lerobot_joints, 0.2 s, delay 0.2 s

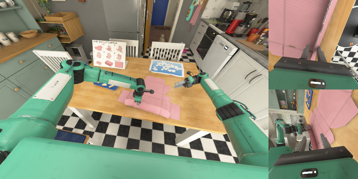R joints 57 31 -48 35 123 -101 149, 698 -290 129, -19 92 -33, 34 -26 -90, 51. L joints 84 17 -111 93 82 -67 -18, 548 16 51, 1 0 -100, -99 13 -1, 29. Torso joints 655. Base. Head 6 49. Camera 136 7 683, 65 7 -75, 11 -99 0
{"right_j1.pos": 57.4, "right_j2.pos": 31.0, "right_j3.pos": -47.7, "right_j4.pos": 35.1, "right_j5.pos": 122.9, "right_j6.pos": -100.6, "right_j7.pos": 148.8, "right_grip.pos": 46, "left_j1.pos": 83.9, "left_j2.pos": 16.8, "left_j3.pos": -111.3, "left_j4.pos": 92.9, "left_j5.pos": 81.8, "left_j6.pos": -67.1, "left_j7.pos": -18.2, "left_grip.pos": 26, "t1.pos": 655.4, "forward.pos": 0.0, "left.pos": 0.0, "turn_left.pos": 0.0, "pan.pos": 6.2, "tilt.pos": 48.6}

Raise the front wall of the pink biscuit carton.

{"right_j1.pos": 57.3, "right_j2.pos": 31.0, "right_j3.pos": -47.7, "right_j4.pos": 35.1, "right_j5.pos": 122.9, "right_j6.pos": -100.6, "right_j7.pos": 148.7, "right_grip.pos": 46, "left_j1.pos": 83.1, "left_j2.pos": 18.8, "left_j3.pos": -112.6, "left_j4.pos": 102.1, "left_j5.pos": 77.2, "left_j6.pos": -67.3, "left_j7.pos": -9.9, "left_grip.pos": 26, "t1.pos": 656.1, "forward.pos": -0.1, "left.pos": 0.0, "turn_left.pos": 0.0, "pan.pos": 6.1, "tilt.pos": 48.6}
